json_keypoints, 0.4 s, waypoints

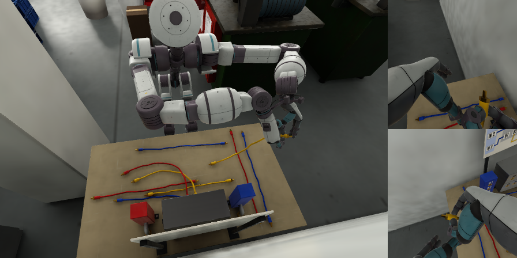R 708 419 336, -4 77 -64, 83 -33 -44, 1, tips 23 42 133, 27 71 135, 9 55 79. L 662 473 281, 48 -37 -79, 0 -91 42, 119, tips 22 14 152, 30 -130 154, 6 -130 154. Base. Camera 1072 -98 1069, -54 13 -83, 19 98 3
{"right": {"points": [711.8, 326.7, 412.7, 698.8, 422.6, 340.8, 716.2, 415.7, 331.6], "thumb": [23.0, 41.7, 132.8], "index": [27.0, 71.0, 135.1], "middle": [8.8, 55.1, 79.4]}, "left": {"points": [604.3, 517.0, 376.1, 662.0, 409.5, 310.1, 662.3, 535.6, 251.5], "thumb": [21.7, 13.5, 151.9], "index": [29.9, -129.7, 153.6], "middle": [5.8, -130.2, 154.5]}, "base": [0.0, 0.0, 0.000]}

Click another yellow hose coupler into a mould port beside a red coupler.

{"right": {"points": [705.5, 256.6, 400.5, 712.3, 352.7, 328.2, 727.0, 342.7, 319.0], "thumb": [27.1, 60.9, 123.4], "index": [31.1, 52.9, 124.6], "middle": [8.8, 54.1, 80.0]}, "left": {"points": [603.3, 517.1, 375.4, 661.4, 409.1, 310.5, 662.0, 534.8, 251.0], "thumb": [20.9, 13.7, 152.3]}, "base": [0.1, 0.0, 0.000]}
